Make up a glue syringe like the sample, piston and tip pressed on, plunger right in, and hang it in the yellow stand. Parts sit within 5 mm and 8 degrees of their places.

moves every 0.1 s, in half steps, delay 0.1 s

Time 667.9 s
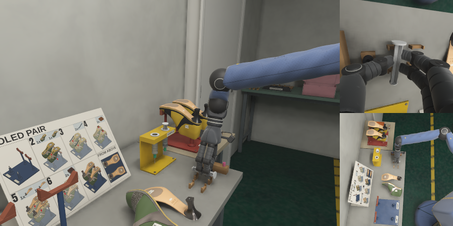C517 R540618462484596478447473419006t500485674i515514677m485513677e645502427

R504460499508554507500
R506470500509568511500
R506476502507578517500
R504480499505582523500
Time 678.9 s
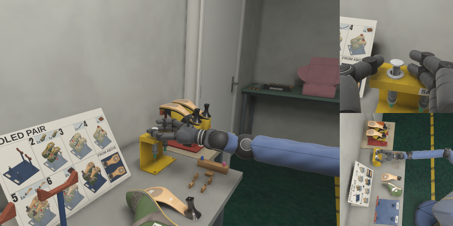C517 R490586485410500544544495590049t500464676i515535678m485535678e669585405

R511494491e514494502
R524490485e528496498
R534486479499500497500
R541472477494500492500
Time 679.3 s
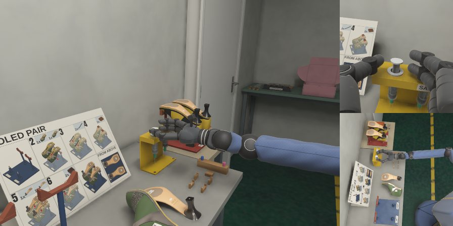C517 R495585482410501545544496589049t500464676i515535678m485535678e674584405

R543462478490500484500
R541450477485498476500e549426530
R539444477481498469500e542404541
R538442479481500469500e528410536
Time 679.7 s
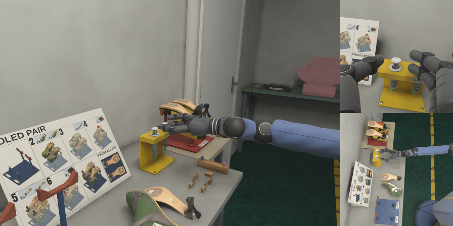C517 R504576478412518543544498590049t500464676i515535678m485536678e685572410

R533446481483500469500e507440525
R523460486486500477500e495468515
R513474492490500484500e491486510
R504488495
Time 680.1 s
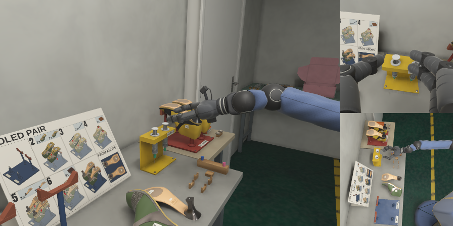C517 R510569475416536542545500590049t500464676i515535678m485536678e685564413

R499494496
hold
hold
hold
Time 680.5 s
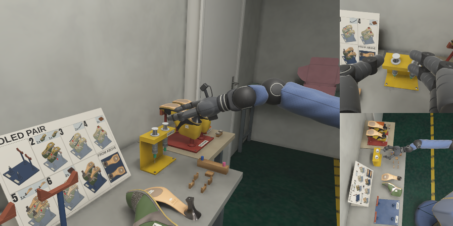C517 R510568475417537541544500590049t500464676i515535678m485536678e685563413

hold
hold
hold
hold
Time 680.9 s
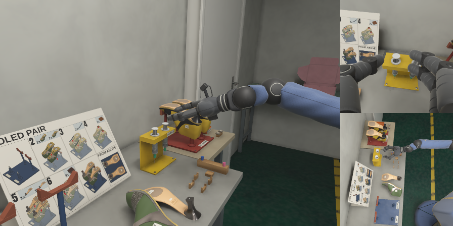C517 R510568475417537541544500590049t500464676i515535678m485536678e685563413

hold
hold
hold
hold
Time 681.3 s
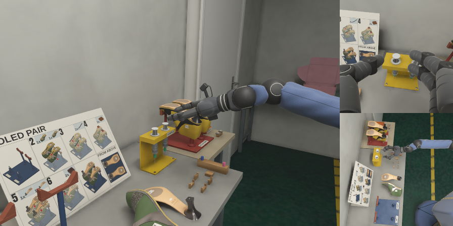C517 R510568475417537541544500590049t500464676i515535678m485536678e685563413

done
